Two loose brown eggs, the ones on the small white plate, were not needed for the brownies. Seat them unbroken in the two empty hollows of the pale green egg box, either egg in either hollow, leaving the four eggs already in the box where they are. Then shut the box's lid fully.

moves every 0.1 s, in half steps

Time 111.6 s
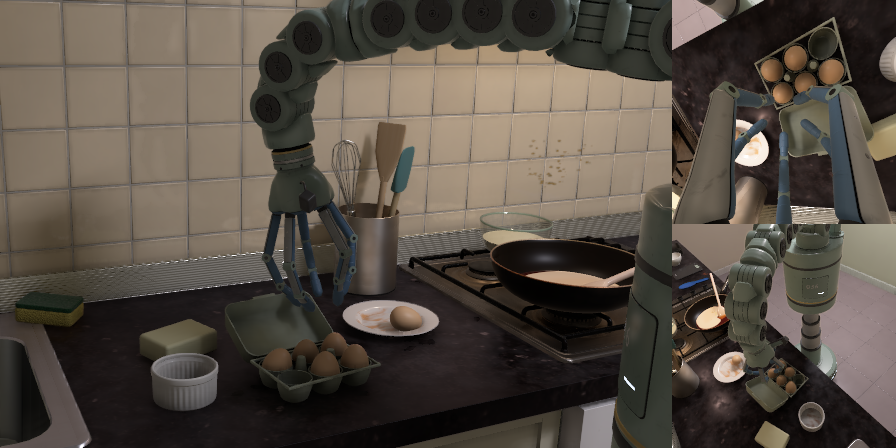C515 R495605553523597499428518567054t500467692i531490692m520527692r480527691l468490692e517505531

R565502586502470484500
R563504583502470482500
R563508583500470482500
R566518578498472482500
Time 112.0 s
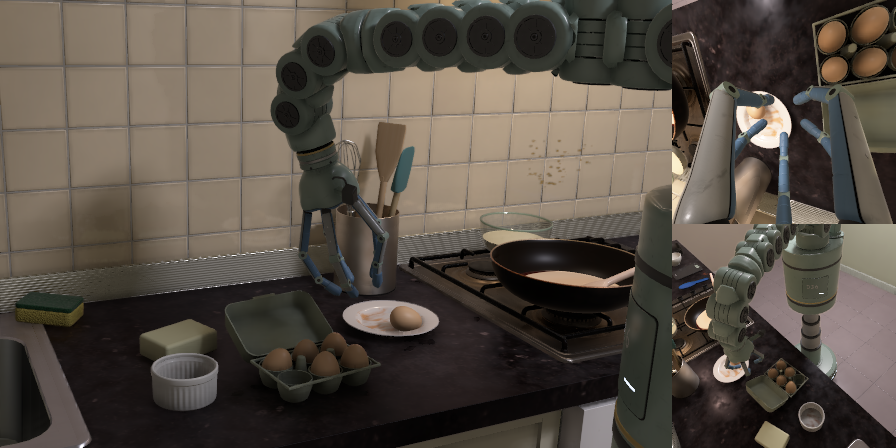C515 R509606571534594505418527550054t500467692i531490692m520527692r480527691l468490692e521512539

R559524569500476486500
R554534550500480488500e508536515
R536532531501488492500
R518528513501494496500
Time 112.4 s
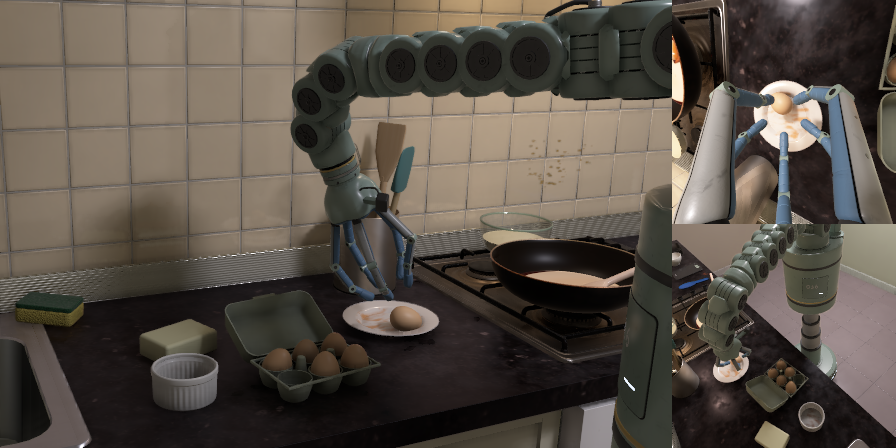C515 R521612582541591509414535538054t500467692i531490692m520527692r480527691l468490692e523520543

R508518503
hold
hold
hold
